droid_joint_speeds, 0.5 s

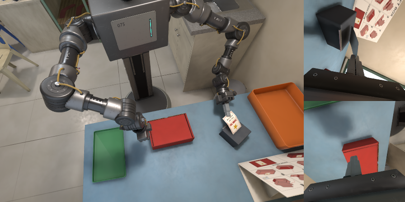R joints 96 17 -115 91 -55 8 82, 553 -95 922, 2 20 -98, -99 12 0, 0. L joints 39 63 -89 102 38 -17 -19, 587 368 898, 94 -25 -21, 24 10 97, 0. Torso joints 774. Base. Camera 810 -105 1717, -48 10 -87, 31 95 -6

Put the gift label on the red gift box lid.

[0.00, 0.00, 0.00, 0.00, 0.00, 0.00, 0.00, 1.00, 0.09, -0.09, -0.08, 0.42, -0.01, -0.24, -0.30, 1.00, 0.000, 0.000, 0.000, 0.000]
